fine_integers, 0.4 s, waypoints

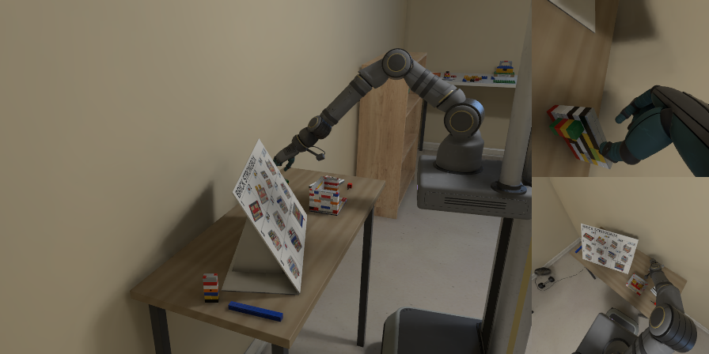R 643 17 96, 35 -42 -84, 76 65 0, 19, tips 13 17 104, 13 62 105, 5 36 62. Base. Camera 225 1447 654, 29 -88 -37, -95 -30 -3
64326,1672,9643,10894,23594,-3229,1912,1282,1743,10424,1259,6216,10546,479,3615,6235,0,0,0

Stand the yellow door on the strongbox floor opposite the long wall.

65865,-66,6162,10897,23595,-3228,1882,1297,1730,10424,1276,6186,10510,472,3617,6247,2,-20,0
